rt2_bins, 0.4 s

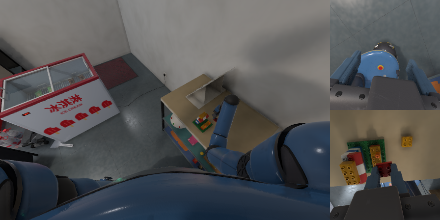R 448 -439 1003, 1 -2 -100, -82 -58 0, 25. L 121 452 652, 0 0 -100, 98 -18 0, 94. Base. Camera 100 -8 1732, 54 -6 -84, -11 -99 0

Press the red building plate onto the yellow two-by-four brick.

0 171 171 133 129 129 114 218 128 128 128 128 128 128 0 128 128 128
